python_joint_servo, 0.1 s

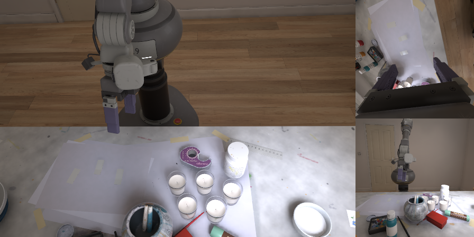R joints -17 38 -14 111 11 13 -82, 563 30 127, 34 -7 -94, -92 18 -35, 94. Torso joints 98. Camera 993 216 637, -64 -6 -77, -4 100 -5
arm.servo_j([-0.297, 0.662, -0.251, 1.939, 0.193, 0.221, -1.430])
arm.gripper.move(0.094)
torso.move(0.098)

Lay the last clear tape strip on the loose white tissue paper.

arm.servo_j([-0.397, 0.575, -0.320, 2.099, 0.187, 0.044, -1.393])
